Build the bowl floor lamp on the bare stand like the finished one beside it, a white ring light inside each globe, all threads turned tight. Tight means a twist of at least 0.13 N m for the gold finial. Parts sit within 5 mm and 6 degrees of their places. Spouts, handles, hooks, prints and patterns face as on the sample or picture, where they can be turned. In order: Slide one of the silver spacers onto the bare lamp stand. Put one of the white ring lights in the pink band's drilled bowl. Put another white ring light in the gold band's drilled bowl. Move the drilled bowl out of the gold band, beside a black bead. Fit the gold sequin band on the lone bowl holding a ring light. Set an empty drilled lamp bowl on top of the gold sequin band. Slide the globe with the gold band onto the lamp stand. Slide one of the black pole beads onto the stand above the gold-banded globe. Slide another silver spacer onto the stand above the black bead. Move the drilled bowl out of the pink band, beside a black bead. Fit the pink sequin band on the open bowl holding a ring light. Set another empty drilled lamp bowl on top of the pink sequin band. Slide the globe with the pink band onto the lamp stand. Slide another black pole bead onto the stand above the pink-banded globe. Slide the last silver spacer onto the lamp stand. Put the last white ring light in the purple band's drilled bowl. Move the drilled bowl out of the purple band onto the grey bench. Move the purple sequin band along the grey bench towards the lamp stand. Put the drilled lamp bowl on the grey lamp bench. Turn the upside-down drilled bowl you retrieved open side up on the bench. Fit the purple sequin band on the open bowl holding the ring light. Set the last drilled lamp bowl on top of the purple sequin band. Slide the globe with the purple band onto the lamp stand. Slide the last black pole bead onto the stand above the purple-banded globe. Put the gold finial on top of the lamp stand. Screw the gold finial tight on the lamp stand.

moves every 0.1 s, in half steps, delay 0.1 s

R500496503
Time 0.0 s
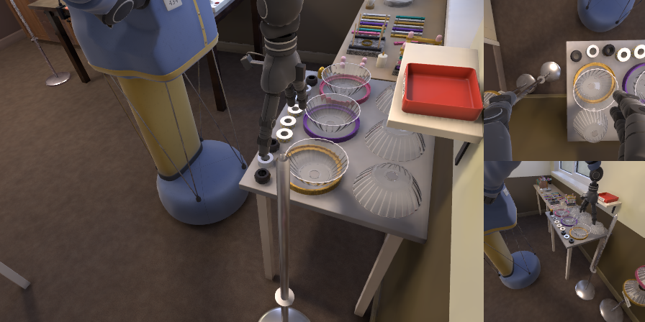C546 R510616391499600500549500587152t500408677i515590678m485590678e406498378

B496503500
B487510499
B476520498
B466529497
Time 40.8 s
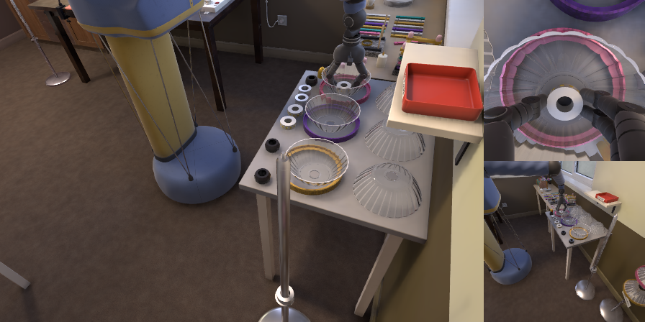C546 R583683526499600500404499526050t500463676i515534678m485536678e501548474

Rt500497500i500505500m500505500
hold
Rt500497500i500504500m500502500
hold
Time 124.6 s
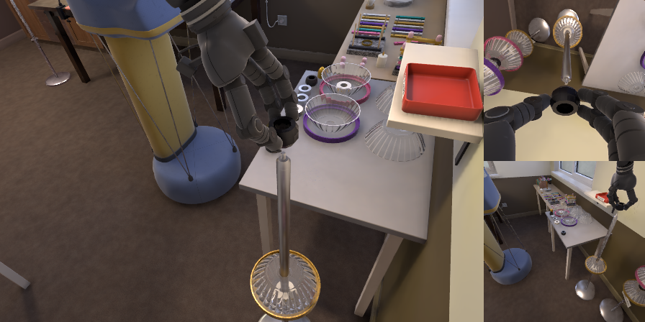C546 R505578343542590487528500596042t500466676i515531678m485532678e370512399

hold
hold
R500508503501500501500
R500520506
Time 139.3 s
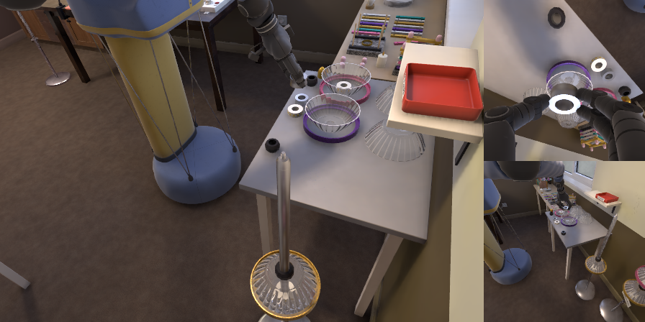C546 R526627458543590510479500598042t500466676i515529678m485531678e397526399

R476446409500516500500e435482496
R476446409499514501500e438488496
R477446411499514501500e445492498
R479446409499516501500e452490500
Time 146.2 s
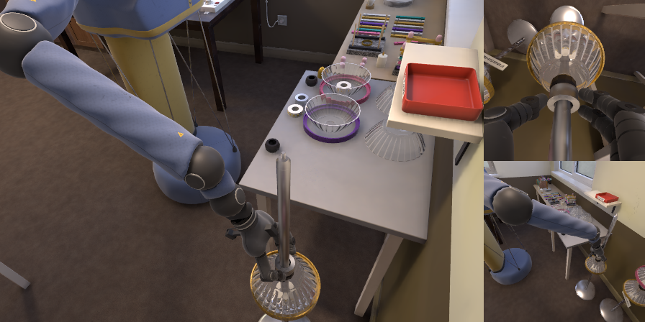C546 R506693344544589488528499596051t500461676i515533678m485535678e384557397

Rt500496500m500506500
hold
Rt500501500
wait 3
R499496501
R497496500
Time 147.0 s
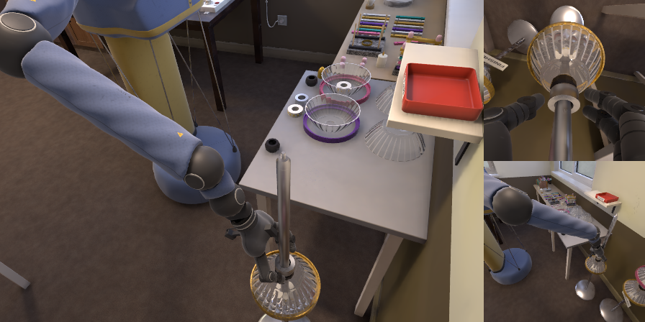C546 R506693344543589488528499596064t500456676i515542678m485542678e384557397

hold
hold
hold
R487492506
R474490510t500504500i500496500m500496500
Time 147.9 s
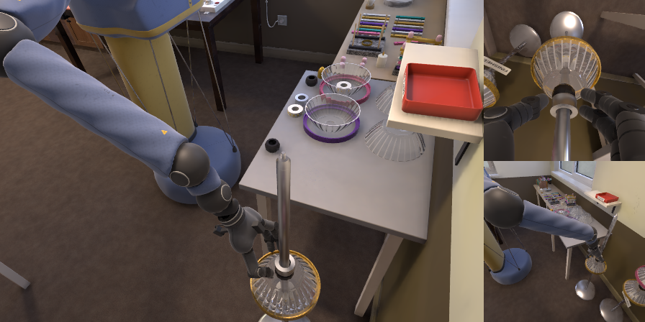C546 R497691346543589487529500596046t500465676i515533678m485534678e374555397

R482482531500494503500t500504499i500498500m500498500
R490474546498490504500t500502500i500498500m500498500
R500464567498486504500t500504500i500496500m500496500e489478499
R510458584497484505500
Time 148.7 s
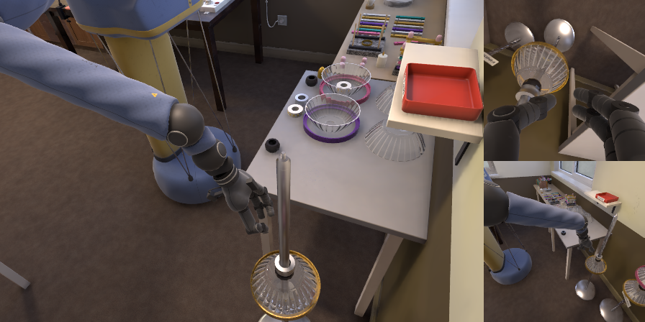C546 R496679371541591492510504599026t500475676i515524678m485524677e366548397

R539460599494468508500t500499501i500501501m500500501
R540462600494468508500t500499500
R538466600494468508500
R537468596491468508500e555480502
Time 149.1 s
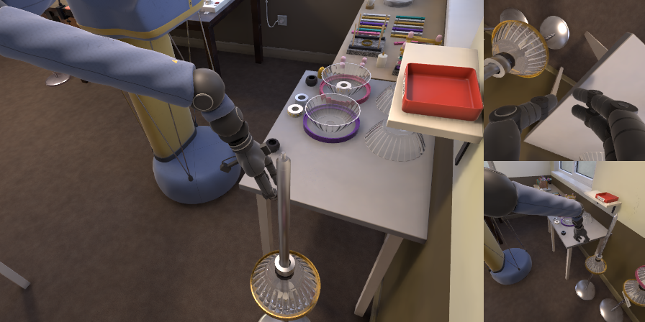C546 R504672392537593496488509599025t500476676i515523678m485524678e374544396

R538470594490466506500e558478502
R538472594491466505500e561484502
R535476591491466505500e555486505
R535474591490466504500e565484507
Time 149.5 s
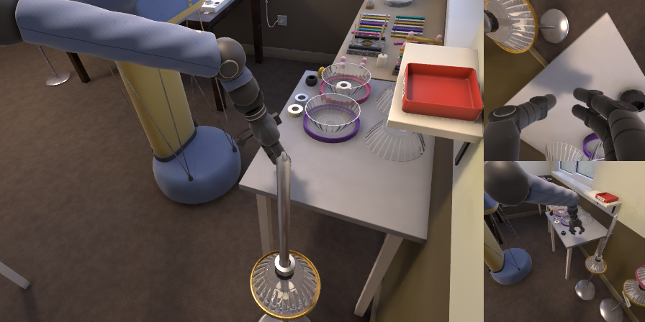C546 R512666412533594498464515592026t500475676i515524678m485524678e385540396

R534478593490466504500e563484508
R536476589489466502500
R534480590489466502500
R533482591490466501500
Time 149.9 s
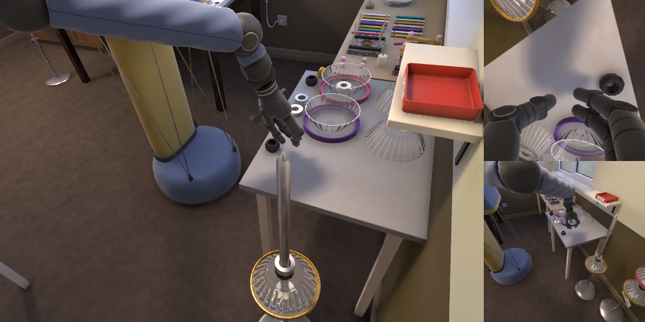C546 R519662431532595498442521578026t500475676i515524678m485524678e399535398

R535482591489466499500e567488516
R535482591489466499500e570482519
R537482593489464499500e568484520
R534486593490464498500e568492523
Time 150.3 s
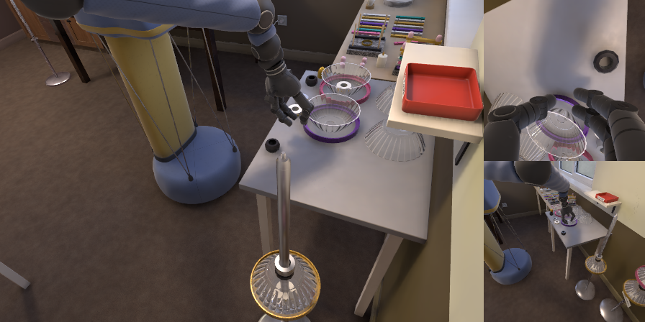C546 R527658450532595498424527559026t500475676i515524678m485524678e414532402

R535486597489466496500
R535490597490466495500
R537490603490464495500
R539494602490466495500e574500533
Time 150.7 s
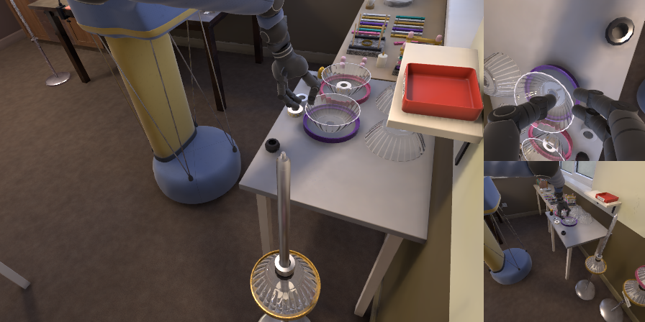C546 R534656470535594500412533535026t500475676i515524678m485524678e429530407

R540494603492466494500e576496537
R540498603492468494500e570500537
R539502602493470493500e570508540
R540504603493472493500
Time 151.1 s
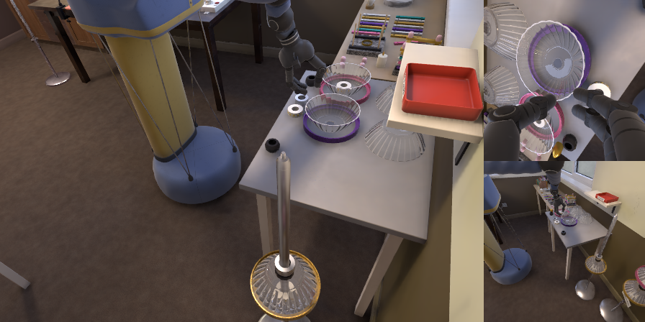C546 R543656491538593502408537510026t500475676i515524678m485524678e446529416

R539510599495474494500
R539518596495476494500
R538524579498480494500e553524539
R533526562498486494500e542528532
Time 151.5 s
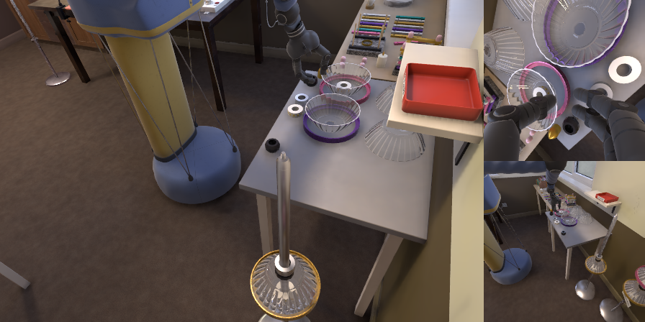C546 R552659512541591506410542491026t500475676i515524678m485524678e462532426

R523524538499490496500e530526522
R513520521e514522509
R507508507e504514502
hold
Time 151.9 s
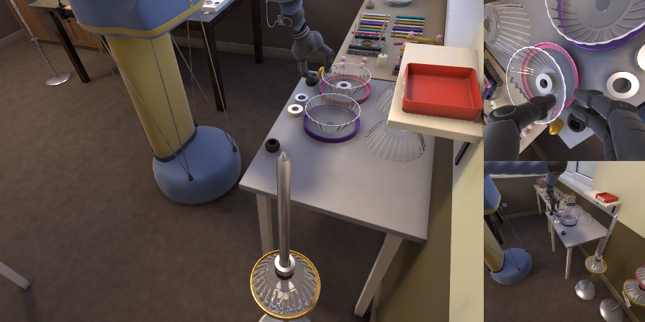C546 R557664521543590508412544483026t500475676i515524678m485524678e469536432

hold
hold
R504510502
R510524502
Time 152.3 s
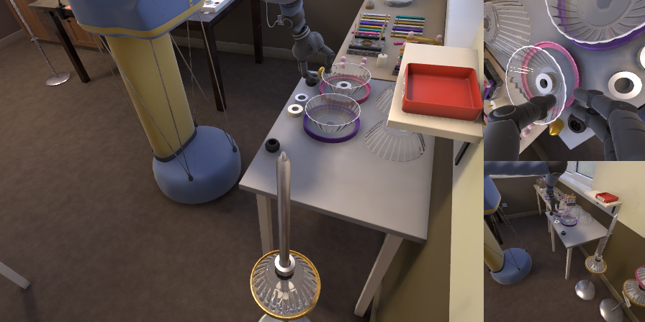C546 R558664521543590509412544483026t500475676i515524678m485524678e469536432

R514532504
R514534504
R513530502
R510522505
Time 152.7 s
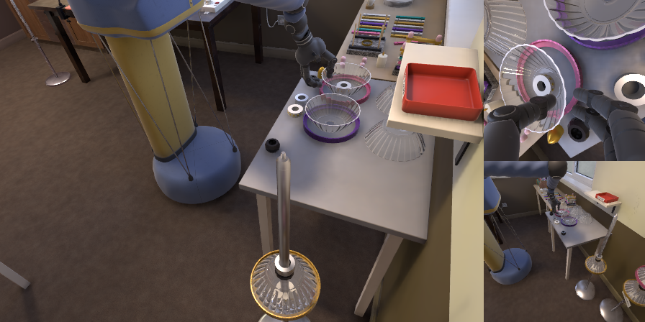C546 R561671521543590509412544483026t500475676i515524678m485524678e471541433

hold
R501500504
hold
Rt500505500i500494500m500495500
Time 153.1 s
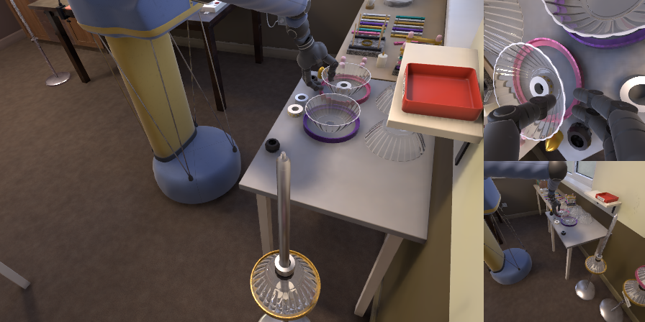C546 R562674522543590509412544483026t500475676i515524678m485524678e472544434

hold
Rm500495500
Rt500505500i500494500m500495500
Rt500504500i500494500m500495500
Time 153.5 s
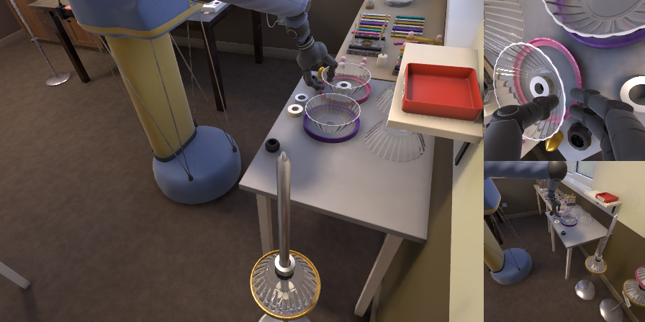C546 R562674522543590509412544483016t500480676i515518678m485519678e472544434

Rt500504500i500494500m500495500
Rt500505500i500494500m500495500
Ri500494500m500495500
Rt500504500i500494500m500495500
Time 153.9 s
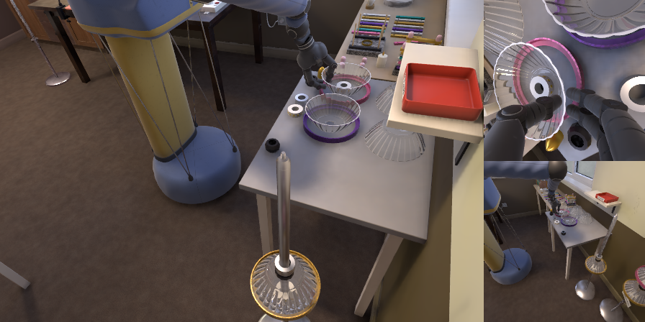C546 R562674522543590509412544483004t500486676i515511679m485513678e472544434

Rt500505500m500495500
Rt500500501i500498499m500499500
Rt500510495i500491495m500493496
Rt500520489i500483491m500485492
Rt500528483i500477488m500479489
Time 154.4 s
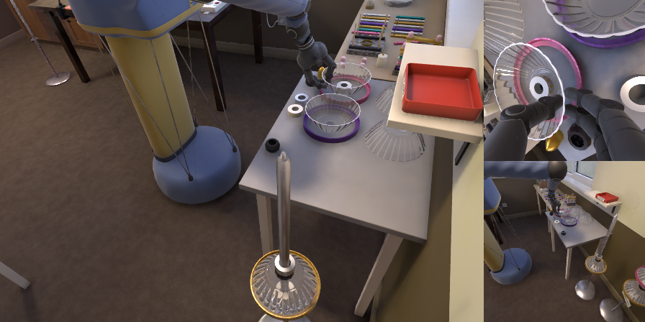C546 R562674522543590509412544483000t500488677i515508679m485509678e472544434

hold
R497496503499498499500t500526485
R497490503500498494500i500477488
R499480501501500489500
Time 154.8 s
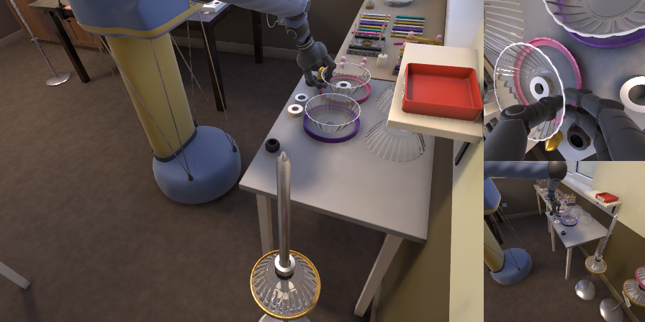C546 R562674522544590509412544482000t500490675i515508678m485508677e472544434

R497468500501500486500
R497456500502500487500
R497450503e481478485
R489452502e491468490
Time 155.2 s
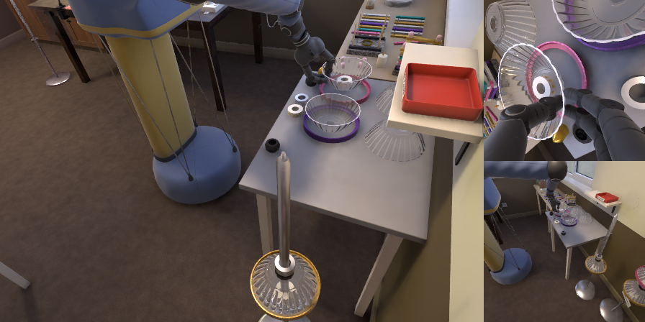C546 R561667521551586510416552483000t500490675i515507678m485508677e467543430

R477456501
R456460496
R431466491
R412472485
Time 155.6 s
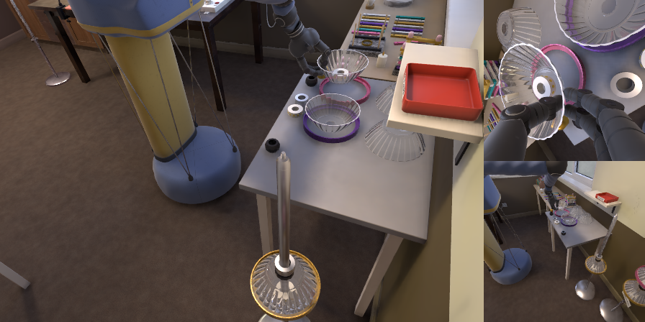C546 R555658521551585510416552483000t500490675i515507678m485508677e464536427

R399480480e432488453
R394490476e425494451
R391496471e414500448
R395498462e403510444
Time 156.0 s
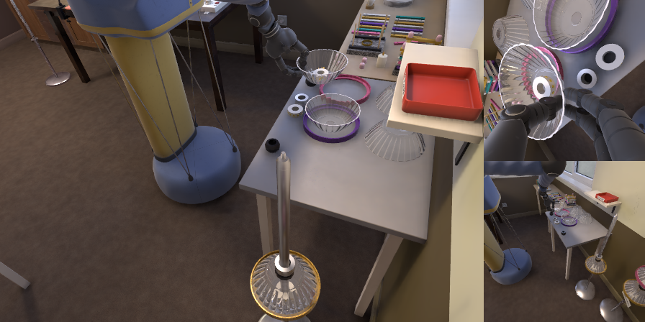C546 R533655516551585510416552483000t500490675i515507678m485508677e450533418

R398500454e392512444
R403506447e379518444
R409506439e365516446
R415510428e350522448
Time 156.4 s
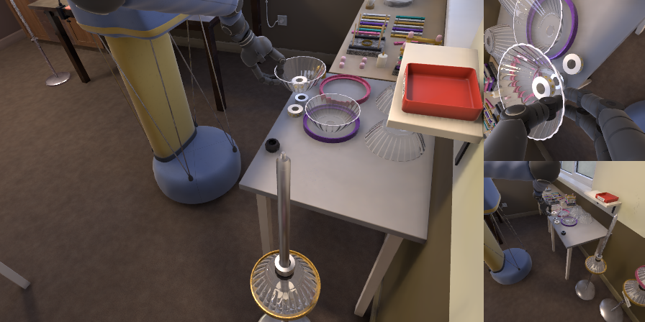C546 R512656505551585510416552483000t500490675i515507678m485508677e429534407

R426510422e341522456
R435516414e339522466
R445516404e340516476
R456518405e346530486
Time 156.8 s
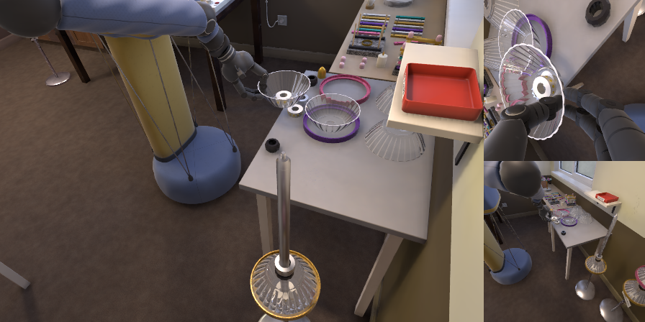C546 R497659487551585510416552483000t500490675i515507678m485508677e397538398

R463518410e357540495
R472516426
R482510449
R493502474
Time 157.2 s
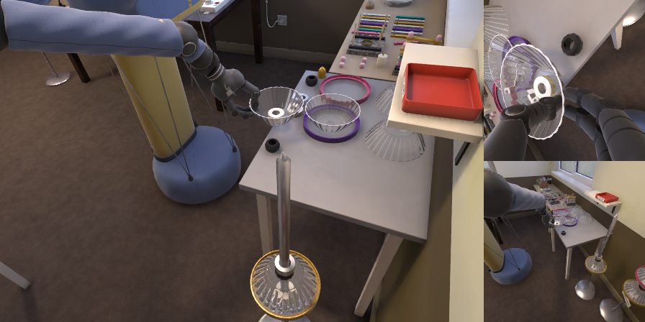C546 R489663469551585511416552483000t500490675i515507678m485508677e370544396

R499500493
hold
R500496503
hold
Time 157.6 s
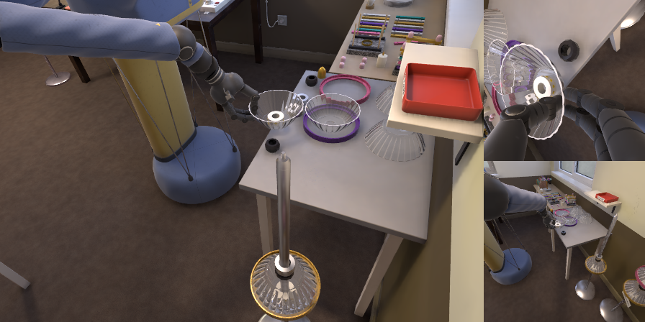C546 R489664467551585510416552483000t500490675i515507678m485508677e366544396

R499500501
R499508501
R499520501501500499500
R499532501502500496500
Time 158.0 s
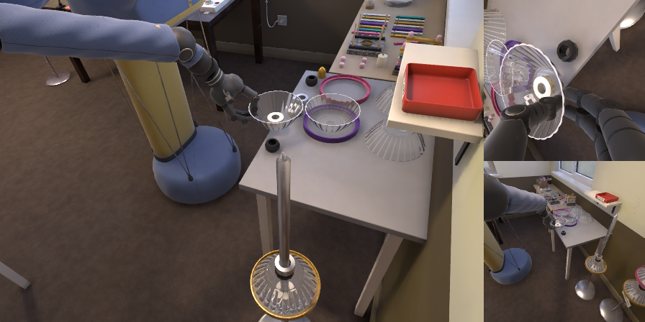C546 R489665466551585510416552483000t500490675i515507678m485508677e366545396

R500536500
R499532501
R499520501501500499500
R499514501
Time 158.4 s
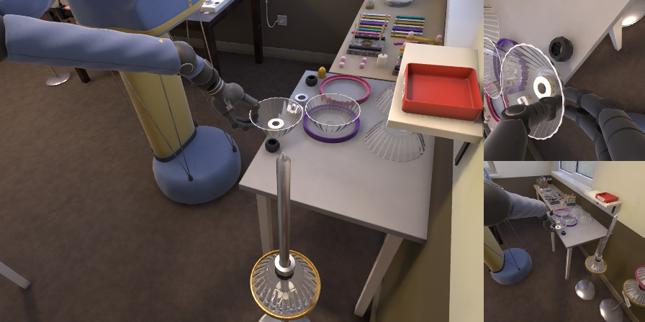C546 R489673466552585511417553483000t500490675i515507678m485508677e366549397

R499508501t500514493i500488495m500490496
Rt500499500i500499500m500499500
R500498503t500498500i500501500m500501500
Rt500498500i500503500m500503500
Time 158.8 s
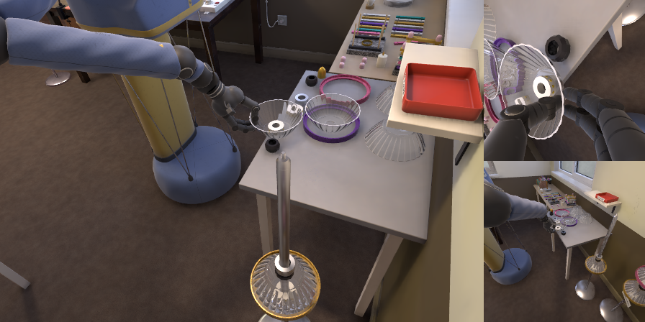C546 R489674466552584512417554484000t500488676i515508678m485508677e366550397

Rt500498500i500504500m500504500
Rt500493500i500511500m500509500
Rt500485500i500515500m500513500
Rm500512501
Rt500493500
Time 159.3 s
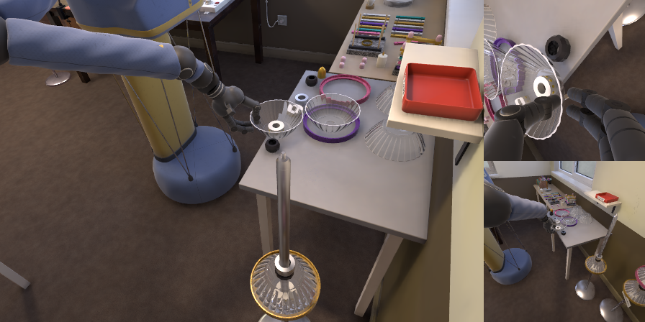C546 R489675466552584512417554484014t500480676i515517678m485516677e366551397

Rt500499500
hold
hold
R494486502
R487472501e477484501
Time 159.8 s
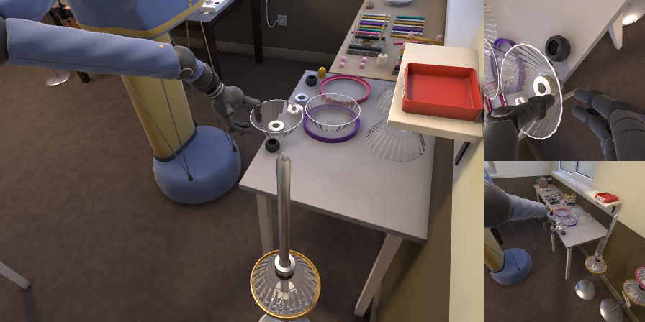C546 R489675466552584512417554484029t500473676i515525678m485524678e366551397

R480456499
R479448497i500501500m500502500
R482454500500502500500
R490462504500504503500m500501500
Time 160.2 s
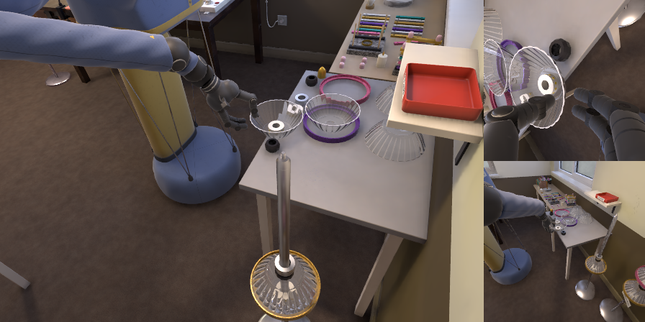C546 R485667465553584511417554484029t500473676i515525678m485524678e360547397

R502462514500508503500
R515458526498510504500
R533458543498516507500e590472490
R550460554499522508500e629474493
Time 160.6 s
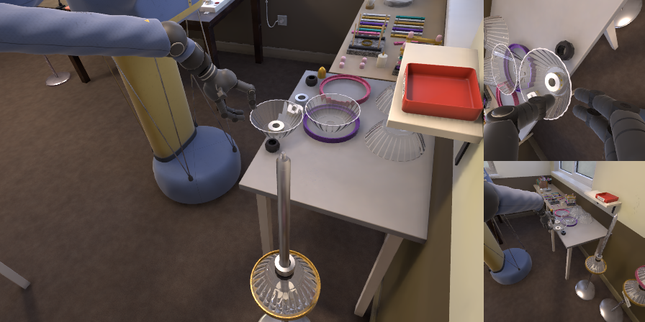C546 R485659468552585509416553488030t500473676i515526678m485526678e362544397

R559468558499524508500e640494502
R556476555499524508500e640502507
R552482553499524508500
R553484552499524508500
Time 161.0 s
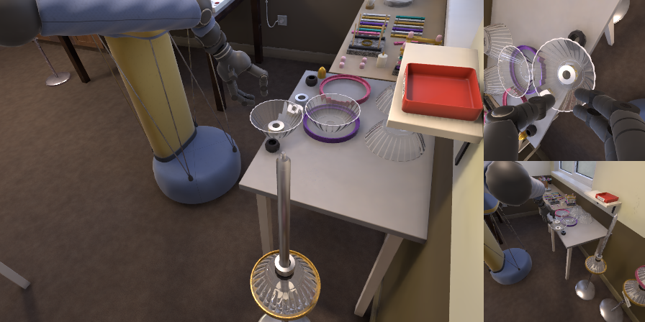C546 R496653478548588501412548503030t500473676i515526678m485526678e390541397

R553488552499524508500
R556490552499526508500e654466548
R558490550501528510500
R556492552502530511500
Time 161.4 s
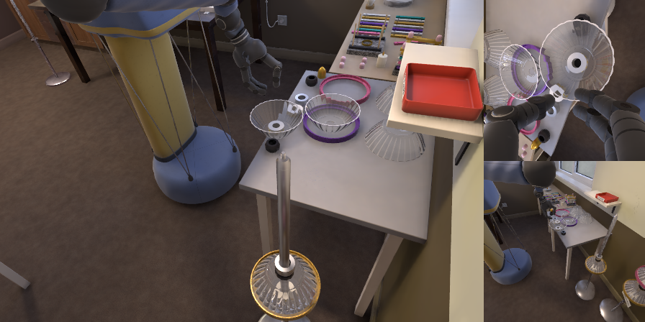C546 R508651488542591493411542519030t500473676i515526678m485526678e424535405

R560494553502534511500
R564496558502536511500e630480578
R567498561505536512500e622456587
R566500557505536512500e608450589
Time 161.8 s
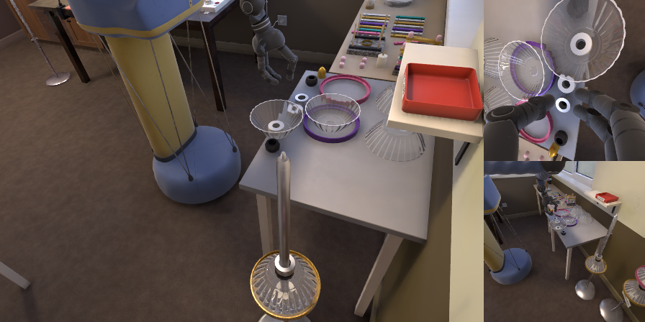C546 R521650499531594486415534540030t500473676i515526678m485526678e453529420

R565500555506534510500e589470579
R563502554506534510500e576488571
R565502552508536509500e568498568
R566506554509536508500e562502568
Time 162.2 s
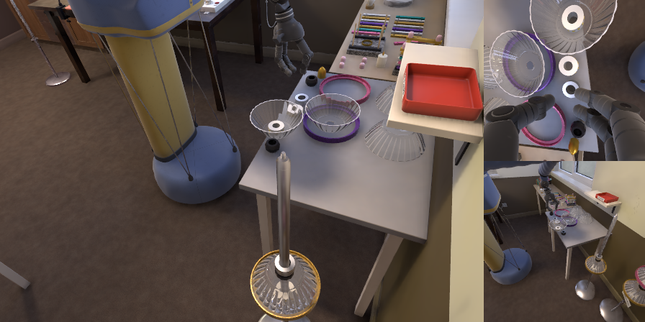C546 R534651510519597484426525563030t500473676i515526678m485526678e474521438

R569508557508536506500e561492572
R569508557508536506500e557500570
R570510558511534506500e547526557
R572514557512534505500e543542552
